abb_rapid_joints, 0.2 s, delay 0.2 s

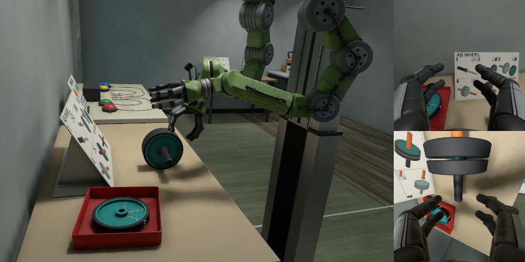R joints -33 -23 33 105 27 -109 -115, 435 -9 175, 44 12 -89, -90 0 -44, 65, tips 18 -41 146, 18 40 147, -18 40 147, -18 -40 146. L joints -22 -43 51 98 141 36 -70, 555 78 328, 97 -11 -21, -11 -99 1, 59, tips 18 37 146, 18 -37 146, -18 -37 146, -18 38 147. Torso joints 829. Base. Camera 737 1020 536, -32 -90 -31, -95 31 7
T_ROB_R: MoveAbsJ [-33.1,-23.1,33.5,104.9,26.7,-108.7,-115.1], vmax, fine, tool0;
T_ROB_R: g_MoveTo 64.9;
T_ROB_R: Set_thumb [18.3,-40.6,146.4];
T_ROB_R: Set_index [18.4,40.3,146.9];
T_ROB_R: Set_middle [-18.4,40.4,146.7];
T_ROB_R: Set_ring [-18.4,-40.5,146.2];
T_ROB_L: MoveAbsJ [-21.7,-43.4,51.4,97.7,141.2,36.4,-70.0], vmax, fine, tool0;
T_ROB_L: g_MoveTo 58.6;
T_ROB_L: Set_thumb [18.3,37.4,146.2];
T_ROB_L: Set_index [18.4,-37.3,146.2];
T_ROB_L: Set_middle [-18.4,-37.3,146.1];
T_ROB_L: Set_ring [-18.4,37.7,146.9];
Set_torso [829.4];
Set_base [0.0,0.0,0.0];

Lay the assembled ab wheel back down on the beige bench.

Stop;
